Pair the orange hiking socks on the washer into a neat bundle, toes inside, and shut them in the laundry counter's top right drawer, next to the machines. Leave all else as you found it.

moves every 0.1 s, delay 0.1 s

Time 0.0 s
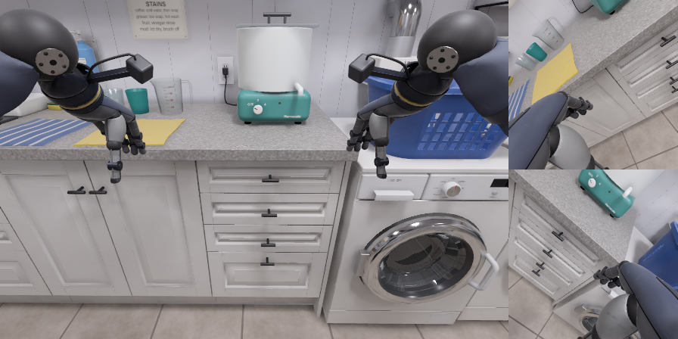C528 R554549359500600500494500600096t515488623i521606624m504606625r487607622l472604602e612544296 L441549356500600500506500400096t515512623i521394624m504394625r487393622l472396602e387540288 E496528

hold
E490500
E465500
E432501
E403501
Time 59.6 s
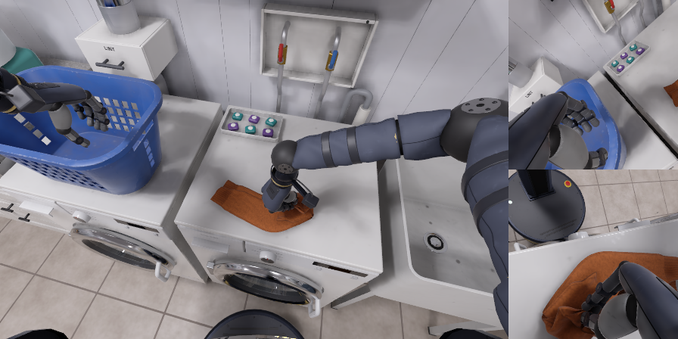C554 R525659335552582525426557464000t515532624i521545624m505545624r487548622l472550610e582564316 L417590341500600500466500406032t515477624i521430625m504430625r488429622l473427609e362550254 E500554

R500500500500500500500t500492501i499518501m500518501r501510500
Rt499490502i499514500m500514501r501508499l501506499
Rt500496500i500506499m500506500r500506499l501504499
Rt500499500i500502500m500502500
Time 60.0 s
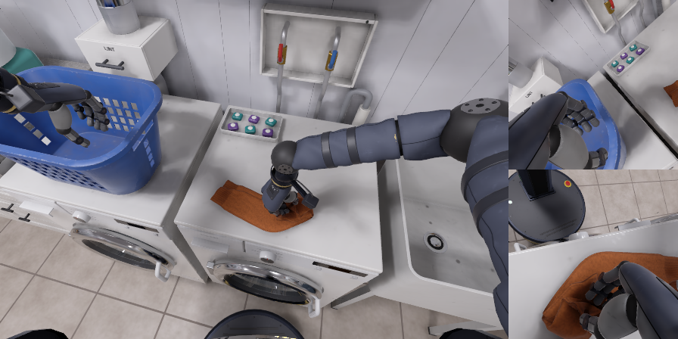C554 R525659335552582525426557465024t515527624i521566626m504565625r488563622l472567610e582565316 L417590341500600500466500406032t515477624i521430625m504430625r488429622l473427609e362550254 E500554

Rr500502500
Ri500499500
hold
hold
R496498498499500502500
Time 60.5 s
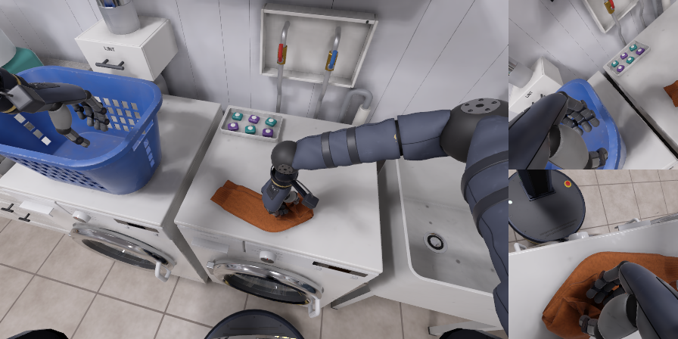C554 R525659335551582525426557464026t515526624i521567625m504568625r487568621l473569609e582565316 L417590341500600500466500406032t515477624i521430625m504430625r488429622l473427609e362550254 E500554

R492495496498500505500e502497500
R488489494496500509500
R487483494494500512500
R492476496493500514500
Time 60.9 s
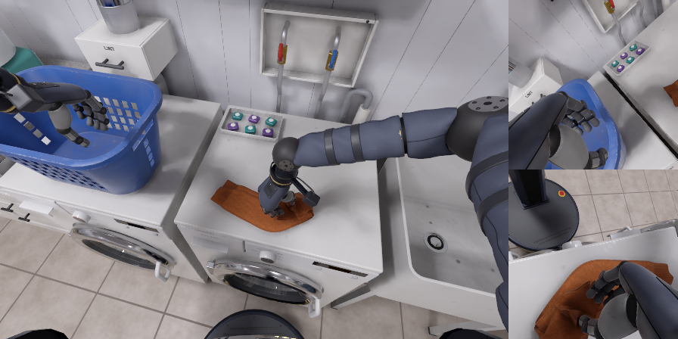C554 R520654333541589520420546462026t515526624i521567625m504568625r487568621l473569609e585563315 L417590341500600500466500406032t515477624i521430625m504430625r488429622l473427609e362550254 E500554

R499474498492500515500t500495500i500505500m500505500r500505500l500505500
R507479502492500515500t500492500i500508500m500508500r500508500l500508500
R512488505492500515500
R517497507493500515500l500504500
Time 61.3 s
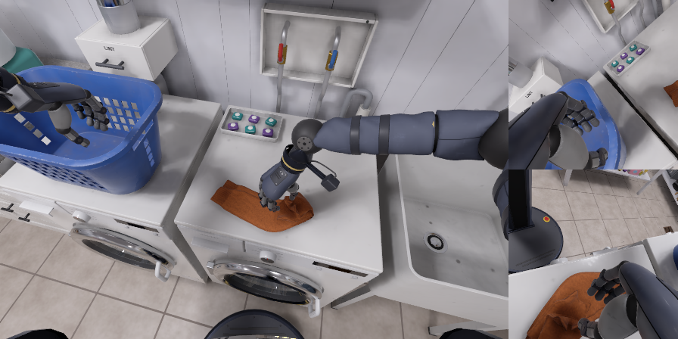C554 R520646332523597511413526458038t515521624i521573625m504573625r487574621l473575609e594563311 L417590341500600500466500406032t515477624i521430625m504430625r488429622l473427609e362550254 E500554

R520503508493500515500
R521506508492500515500
R521507508492501515500
R521507508493500515500e510515487
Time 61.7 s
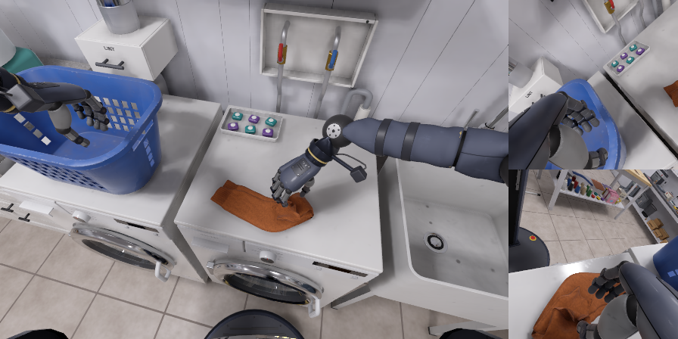C554 R528647335501600500410500457042t515518624i521575625m504576625r487576621l473578609e603570303 L417590341500600500466500406032t515477624i521430625m504430625r488429622l473427609e362550254 E500554

R519506507494500514500
R514504506495500510500
R509503503497500506500
R503501502499500503500
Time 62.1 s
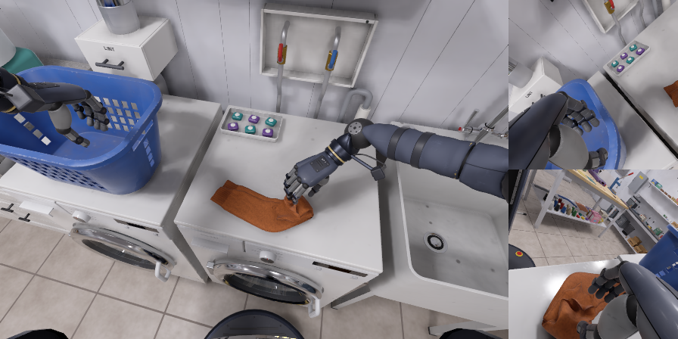C554 R534649338483598492411481458042t515518624i521575625m504576625r487576621l473578609e606576298 L417590341500600500466500406032t515477624i521430625m504430625r488429622l473427609e361550254 E500554

hold
hold
hold
R503507501500499500500
R506515503
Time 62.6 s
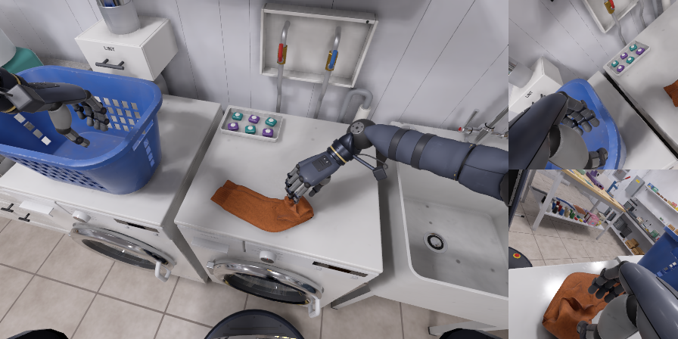C554 R535650338481598491412479458042t515518624i521575625m504576625r487576621l473578609e606578298 L417590341500600500466500406032t515477624i521430625m504430625r488429622l473427609e362550254 E500554

R508522504500498500500
R507524504
R504522502
R502519500
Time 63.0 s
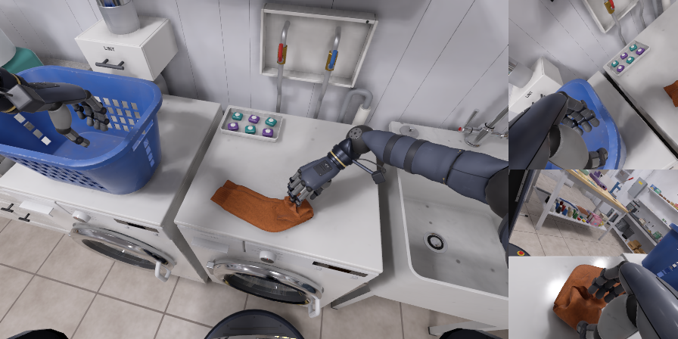C554 R538659339481598491413479456042t515518624i521575625m504576625r487576621l473578609e602583298 L417590341500600500466500406032t515477624i521430625m504430625r488429622l473427609e362550254 E500554

R500514500
R500510499
R500505500e498499502
hold
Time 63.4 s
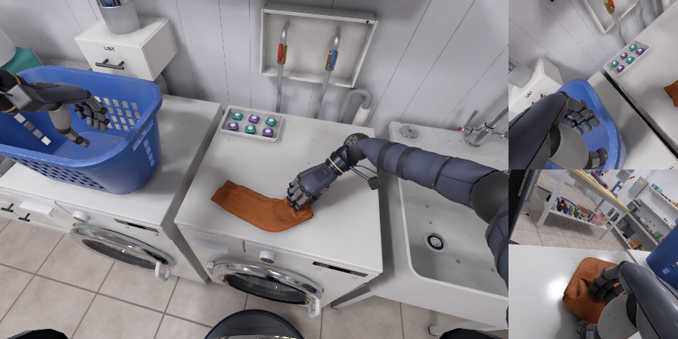C554 R538664339481598491413479456042t515519624i521575625m504576625r487576621l473578609e600585299 L417590341500600500466500406032t515477624i521430625m504430625r488429622l473427609e362550254 E500554

hold
Rt500505500i500497500m500496500r500496500l500495500
Ri500496500r500495500
Rt499505500i500496500m500496500r500495500l500495500
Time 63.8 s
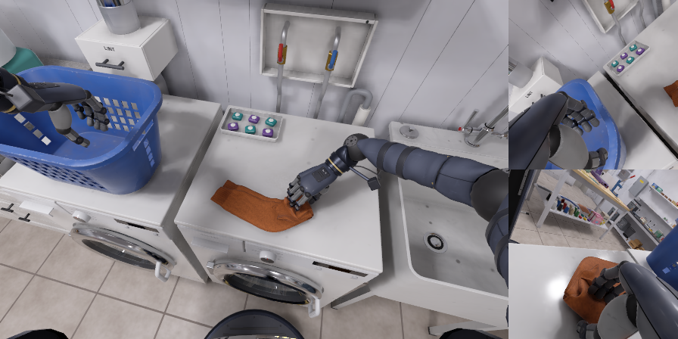C554 R538665340481598491413479456041t516519624i521574625m504575625r487575621l472577609e600585299 L417590341500600500466500406032t515477624i521430625m504430625r488429622l473427609e362550254 E500554

Rt499504500i500496500m500495500r500495500l500495500
Ri500496500r500495500l500495500
Rt500503500i500496500m500495500r500495500l500495500
Rt500504500i500496500m500495500r500495500l500495500
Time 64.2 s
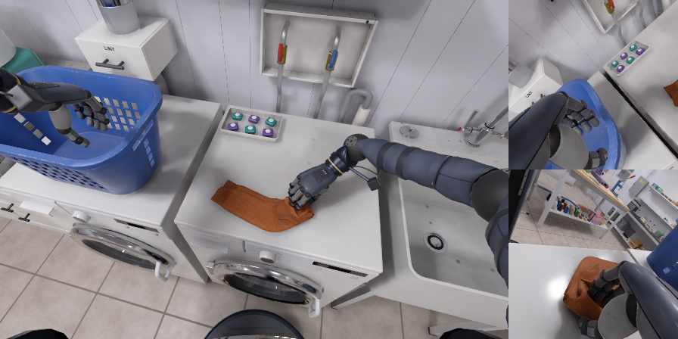C554 R538665340481598491413479456029t515525624i521569625m504569625r487568621l472569609e600585299 L417590341500600500466500406032t515477624i521430625m504430625r488429622l473427609e362550254 E500554

Ri500496500m500495500r500495500l500495500
Rt500504500i500496500m500495500r500495500l500495500
Rt500504500i500495500m500495500r500495500l500495500
Rt500504500i500495500m500495500r500495500l500495500
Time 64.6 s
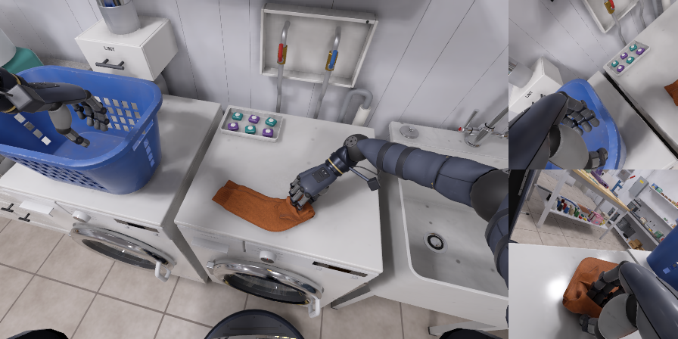C554 R538665339481598491413479456022t515528624i521565625m504564625r487562622l472563609e600585299 L417590341500600500466500406032t515477624i521430625m504430625r488429622l473427609e362550254 E500554

Rt500504500i500495500m500494500r500495500l500495500
Rt500504500i500495500m500494500r500495500l500495500
Rt500505500i500495500m500494500r500495500l500495500
Rt500505500i500494500m500494499r500495500l501495500
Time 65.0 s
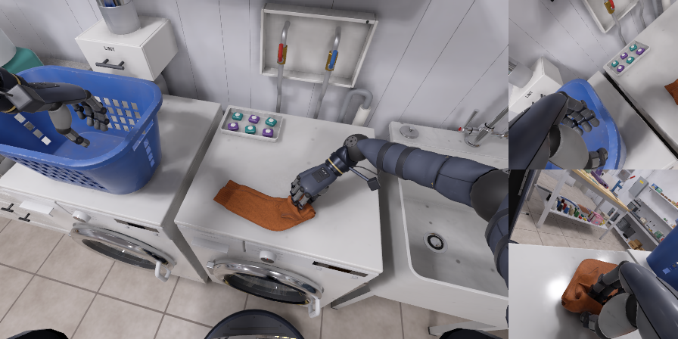C554 R538665339481598491413479456011t515533624i521559626m504558626r487556622l472556609e600585299 L417590341500600500466500406032t515477624i521430625m504430625r488429622l473427609e362550254 E500554

Rt500505500i500494500m500493499r500494500l501495500
Rt500506499i500493499m500493499r500494500l500495500
Rt500507499i500492498m500493499r500495500
Rt500504499i500492498m500499499l500498500
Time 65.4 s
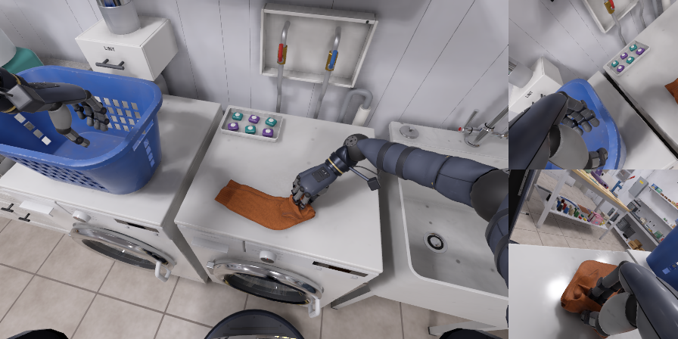C554 R538664340481598491413479456005t515534625i521554626m504554627r487549622l472550609e600585299 L417590341500600500466500406032t515477624i521430625m504430625r488429622l473427609e362550254 E500554

Rt500505499i500496499m500497499
Rt501518495i499491497m501494497
Rt503529488i498485493m501490495
Rt504537482i498480491m501488494
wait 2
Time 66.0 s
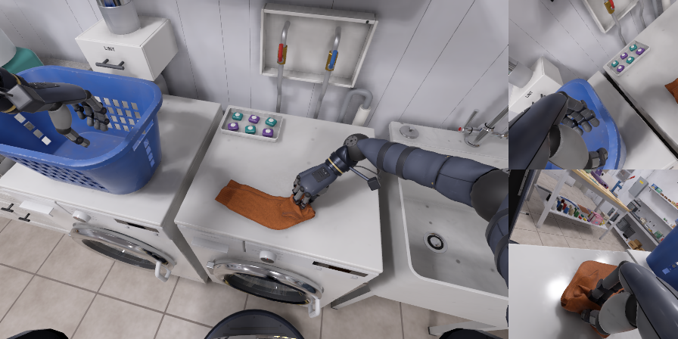C554 R538664340481598491413479456002t515536625i520553626m504553626r487548622l472549609e600585299 L417590341500600500466500406032t515477624i521430625m504430625r488429622l473427609e362550254 E500554

R499496500500501498500
R497489500501502496500
R493479500503504494500
R489470499504507492500
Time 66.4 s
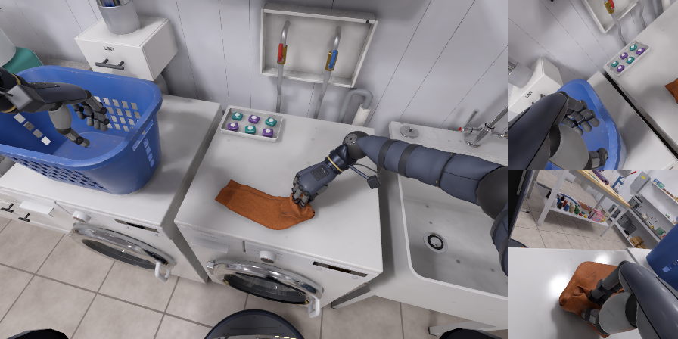C554 R536660339486599493411485458002t515537625i520553626m504553626r487548622l472549609e603581299 L417590341500600500466500406032t515477624i521430625m504430625r488429622l473427609e362550254 E500554

R484467498504510491500
R480469499503512491500e506473506
R477474499502514491500e500471510
R475479500502516491500e495473512
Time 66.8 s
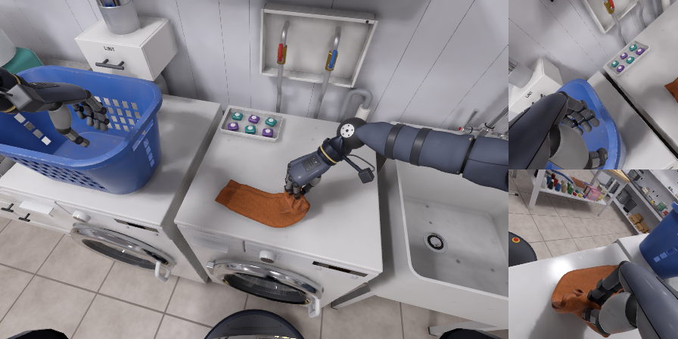C554 R529647340499600499404499474001t515537625i520553626m504553626r487548622l472549609e606569301 L417590341500600500466500406032t515477624i521430625m504430625r488429622l473427609e362550254 E500554

R474484500502517491500e490478513
R474488500501517492500e486481514
R474492500500517492500e481482516
R474495500500517492500e477483517
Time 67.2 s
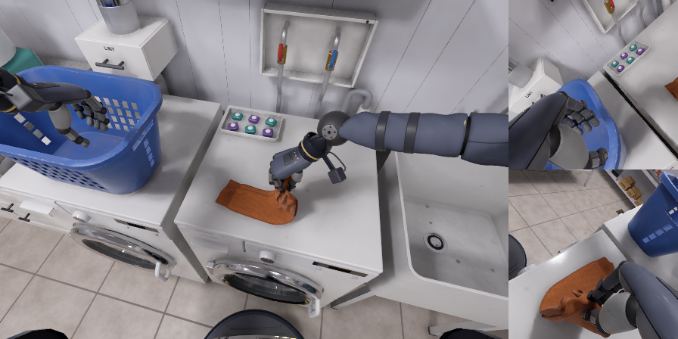C554 R518642340512599500401512498002t514537625i520553626m504553626r487548622l472549609e600561308 L417590341500600500466500406032t515477624i521430625m504430625r488429622l473427609e362550254 E500554

R474499500499517492500m501487494e472483518
R474503500499517492500e469488517
R474507501499517492500e466492516
R475510501498517492500
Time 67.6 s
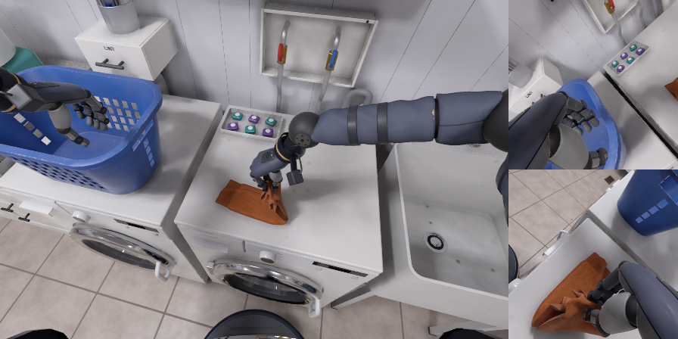C554 R508643340523597494405524522001t514537625i520553626m503553627r487547622l472549609e587556315 L417590341500600500466500406032t515477624i521430625m504430625r488429622l473427609e362550254 E500554

R476515501497516491500
R478521501497515490500
R480525501496513490500
R484527501496510490500
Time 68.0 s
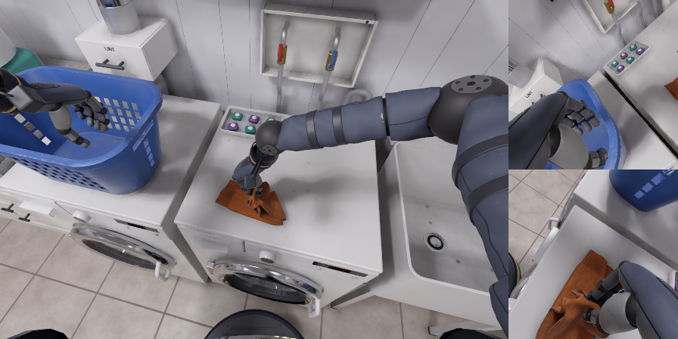C554 R499651340534592483417538540001t513537625i520552626m503553627r487547622l472549609e570559319 L417590341500600500466500406032t515477624i521430625m504430625r488429622l473427609e362550254 E500554

R489523500497506492500
R494517500498504495500t506534484i499481491
R498508500t504524490i500489495m502494496r500505500l499505501
Rt502505497i500505500m501506499r500510500l499512501
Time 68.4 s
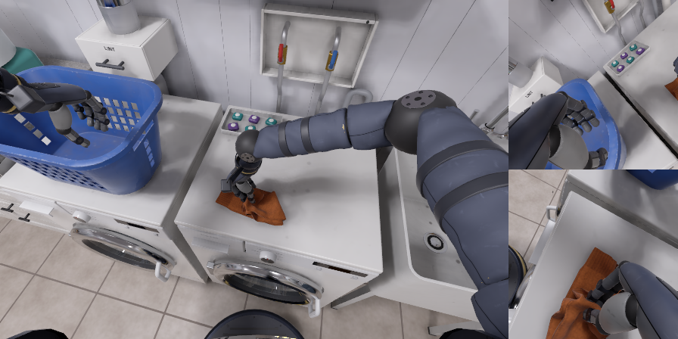C554 R496659340540588476423547544001t514537625i521552626m503554627r487548622l472550610e561565320 L417590341500600500466500406032t515477624i521430625m504430625r488429622l473427609e362550254 E500554

R500500500500500500500t501490500i499513501m501509498r499518500l500518500
R500500500t501487500i500515500m500512499r501513500l500513500
Rt501486500i500512498m500510499r501508499l501506499
Rt500494500i500504499m500506500r501505500l501505499
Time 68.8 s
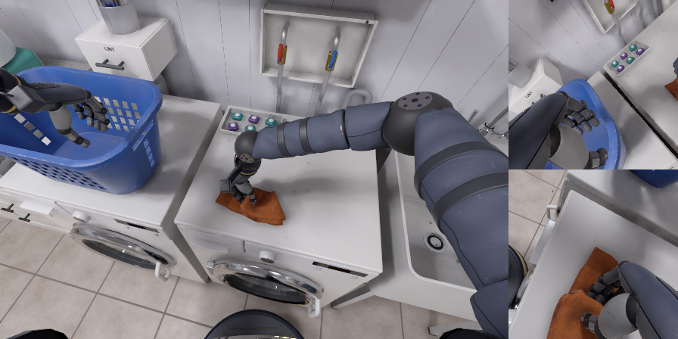C554 R496659340541588476423547544025t515527624i521567626m504566625r488564622l472566610e561565320 L417590341500600500466500406032t515477624i521430625m504430625r488429622l473427609e362550254 E500554

Rt500499500m500501500
hold
Rl500501500
Rt500501500
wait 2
R496498502502500502500
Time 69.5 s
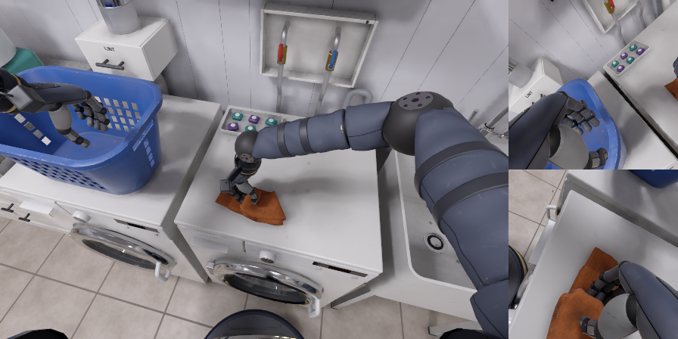C554 R496659340540588476423547544027t515526624i521568626m504567625r488568622l473570609e561565320 L417590341500600500466500406032t515477624i521430625m504430625r488429622l473427609e362550254 E500554

R492494505503500505500e501495501
R489488507505500509500
R488481507507500512500
R493475504508499515500
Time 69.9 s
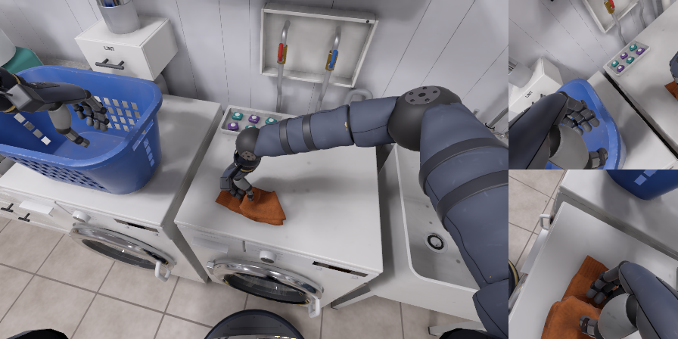C554 R492655342532593482419537546026t515526624i521568626m504567625r488568622l473570609e562562320 L417590341500600500466500406032t515477624i521430625m504430625r488429622l473427609e362550254 E500554

R502474500508498515500t500496500i500504500m500505500r500505500l500504500
R513480495506495515500t500492500i500508500m500508500r500508500l500508500
R520488492505491514500e543496489
R526497490504489513500e543499486
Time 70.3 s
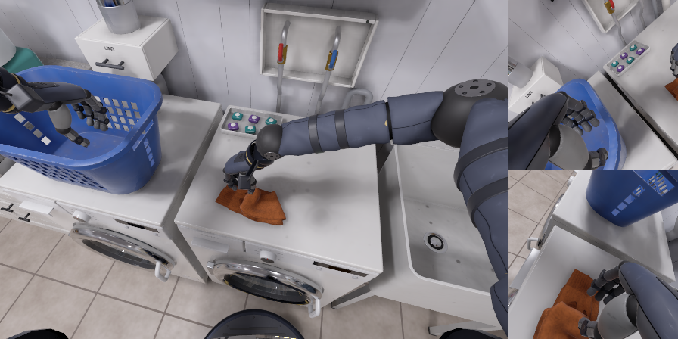C554 R494645342509599494410511542040t515520624i521574626m504574625r488575622l472577609e581558317 L417590341500600500466500406032t515477624i521430625m504430625r488429622l473427609e362550254 E500554

R528502489504487512500
R529504488503487511500
R528503488503487511500
R527503489503488511500
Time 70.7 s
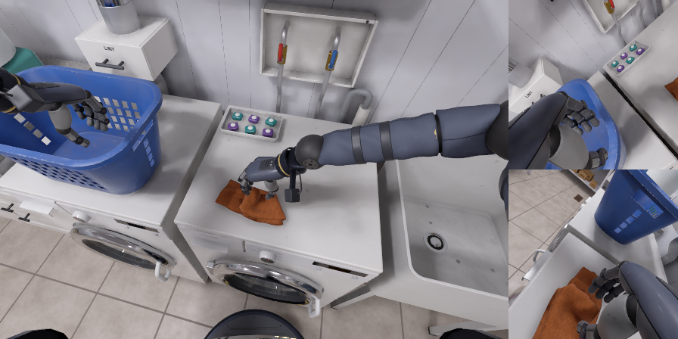C554 R504646338495600500404495527042t515518624i521576626m504575625r488576622l472578609e593559312 L417590341500600500466500406032t515477624i521430625m504430625r488429622l473427609e362550254 E500554

R526504490503488510500
R521503493502490508500
R514502495502493506500
R506501497
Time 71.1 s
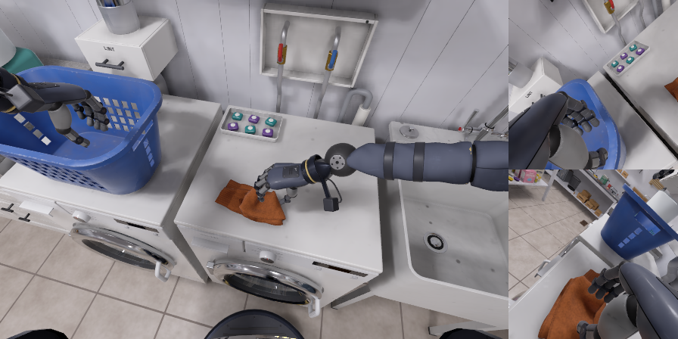C554 R513647334480598502403480511042t515518624i521576626m504575625r488576622l472578609e609571298 L417590341500600500466500406032t515477624i521430625m504430625r488429622l473427609e361550254 E500554

hold
hold
hold
R503508503500497500500
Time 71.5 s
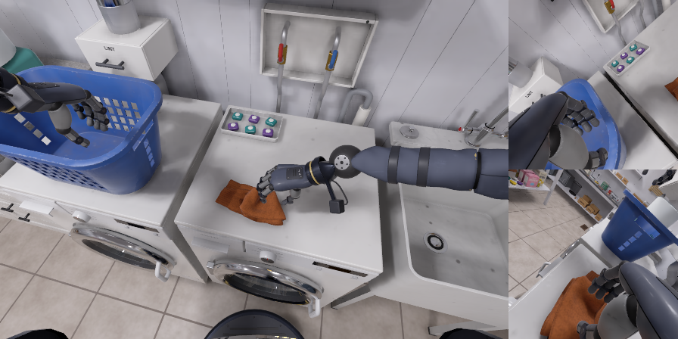C554 R514647333480598502403479510042t515518624i521576626m504575625r488576622l472578609e610571297 L417590341500600500466500406032t515477624i521430625m504430625r488429622l473427609e362550254 E500554

R505517506500494500500
R505525508500493500500
R504529509500493500500
R503527506500495500500e489519500
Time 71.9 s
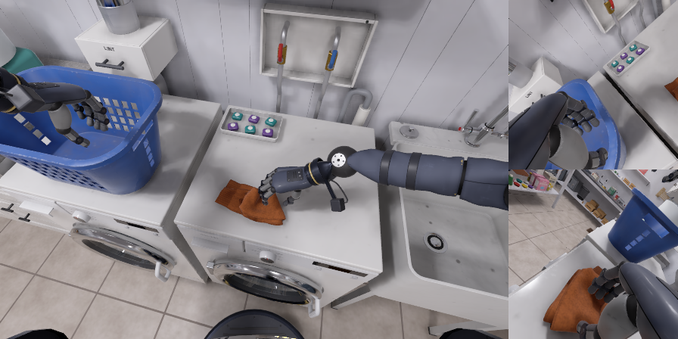C554 R515655336479598500402479502042t515518624i521576626m504575625r488576622l472578609e607578297 L417590341500600500466500406032t515477624i521430625m504430625r488429622l473427609e362550254 E500554

R502522502e492513500
R501516500e495509499
R500511499e496507499
R500505500e498503500
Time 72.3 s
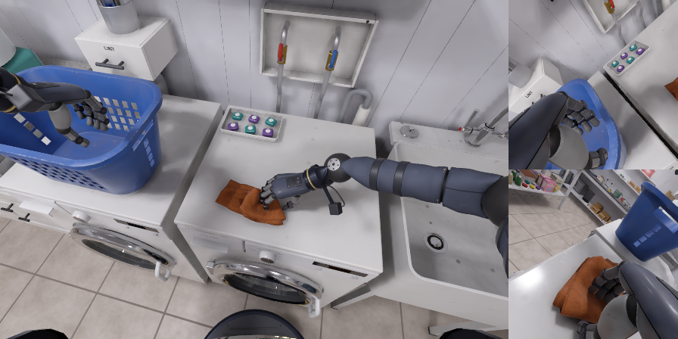C554 R516664337479598500402479499042t515518624i521576626m504575625r488576622l472578609e604585296 L417590341500600500466500406032t515477624i521430625m504430625r488429622l473427609e362550254 E500554

hold
hold
Rt500504500i500495499m500496500r500495500l500495500
Rt500505500i500494500m500495500r500494500
Rr500494500l500495500
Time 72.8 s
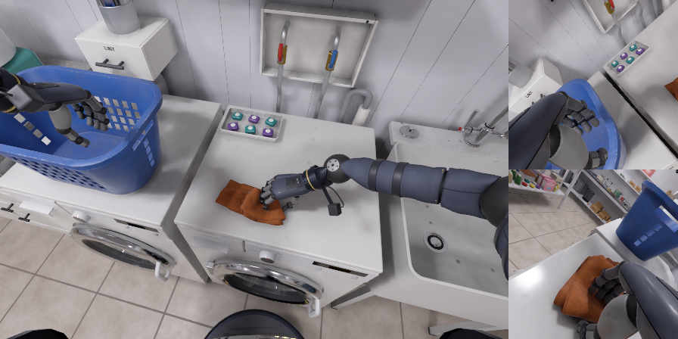C554 R516664337480598500402480499039t515520624i521573625m504573625r488573622l472575609e603585297 L417590341500600500466500406032t515477624i521430625m504430625r488429622l473427609e362550254 E500554

Rt500504500i500496500m500495500r500494500l500495500
Ri500494500m500495500r500494500l500495500
Rt500503500i500494500m500495500r500494500l500495500
Rt499504500i500494500m500495500r500494499l500495500
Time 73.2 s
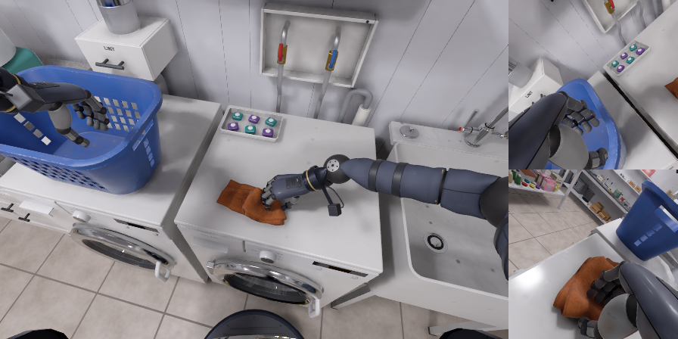C554 R516665337479598500402479499028t516524624i521567626m504567625r488565622l472568609e603585296 L417590341500600500466500406032t515477624i521430625m504430625r488429622l473427609e362550254 E500554

Ri500494500m500495500r500494499l500495500
Rt500504500i500493500m500495500r500494500l500495500
Rt500504500i500493499m500495500l500495500
Rt500505500i500492499m500495500r500495500l500495500
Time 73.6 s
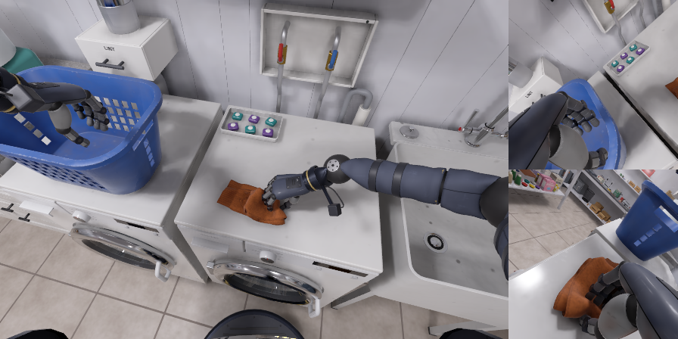C554 R516665337479598500402479499018t515528624i521560626m504561625r488558622l472562609e603585296 L417590341500600500466500406032t515477624i521430625m504430625r488429622l473427609e362550254 E500554

Rt500505500i500493499m500495500r500494500l500495500
Rt500505500i500494500m500495500l500495500
Rt500505500i500494500m500494500r500495500l500495500
Rt500505500i500493499m500494500r500494500l501495500
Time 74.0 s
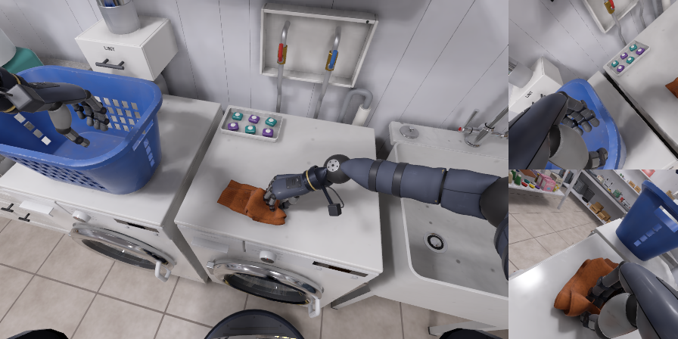C554 R516664337479598500402479499009t515533625i521555626m504556626r488553622l472557609e603585296 L417590341500600500466500406032t515477624i521430625m504430625r488429622l473427609e362550254 E500554

Rt500506500i500492498m500494499l501495500
Rt499507499m500493499l500495500
Rt500504499i500497499m500495499l500496500
Rt501517494i499490496m501495497
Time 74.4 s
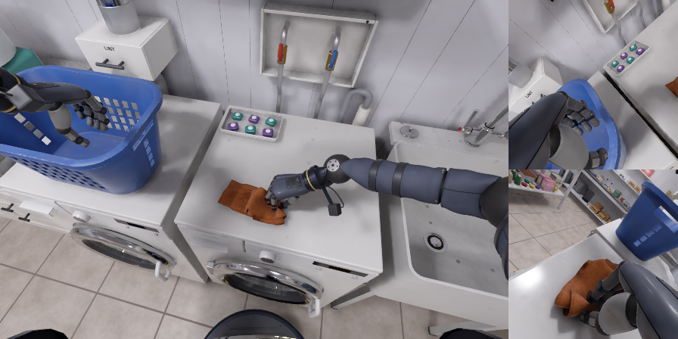C554 R516664337479598500402479499004t516533626i521552626m504552627r488547622l472550609e604585297 L417590341500600500466500406032t515477624i521430625m504430625r488429622l473427609e362550254 E500554

Rt502529488i498484493m501492495
Rt504537483i497479491m501489494
hold
hold
hold
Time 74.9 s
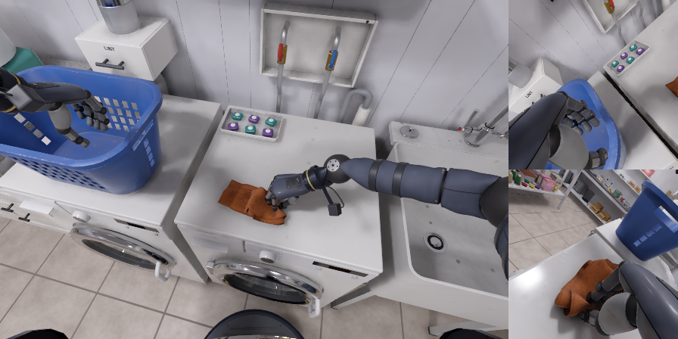C554 R516664337479598500402479499001t516535625i522550626m504552626r488547622l472549609e604585297 L417590341500600500466500406032t515477624i521430625m504430625r488429622l473427609e362550254 E500554

Rt503536483
R500499501
R499494501500501498500
R496485502500502495500
R492476503500504492500
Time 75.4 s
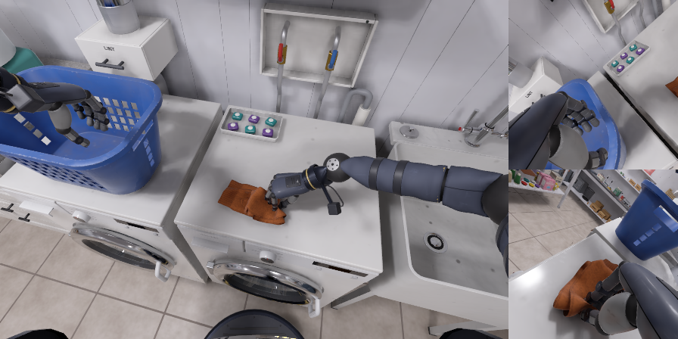C554 R516661337483598500402483500000t516535625i522551626m504551626r488547622l472549609e603582298 L417590341500600500466500406032t515477624i521430625m504430625r488429622l473427609e361550254 E500554

R486470504499506490500i497480490e490456525
R482469505499508489500
R480472507499510489500i497479490
R478477508498512489500
